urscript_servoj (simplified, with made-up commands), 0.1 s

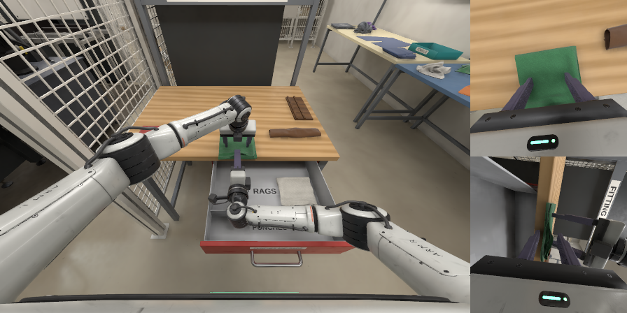R joints 44 12 -95 84 -40 -78 15, 581 -9 874, 99 0 -14, 14 0 99, 46. L joints 73 -4 -78 46 52 -73 51, 656 -9 879, 38 0 -93, 0 -100 0, 84. Torso joints 406. Base. Head 0 49. Camera 148 0 1372, 66 0 -75, 0 -100 0
right: servoj([0.7716, 0.2104, -1.6521, 1.4591, -0.6910, -1.3689, 0.2693])
right: rq_move(164)
left: servoj([1.2704, -0.0677, -1.3700, 0.7949, 0.9007, -1.2660, 0.8984])
left: rq_move(88)
set_torso([0.406])
set_base([0.000, 0.000, 0.0000])
set_head([-0.0006, 0.8498])

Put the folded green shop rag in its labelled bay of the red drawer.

right: servoj([0.7720, 0.2124, -1.6566, 1.4616, -0.7158, -1.3787, 0.2772])
left: servoj([1.2694, -0.0687, -1.3702, 0.7913, 0.9010, -1.2637, 0.8967])
set_base([0.000, 0.000, -0.0001])
set_head([-0.0006, 0.8487])
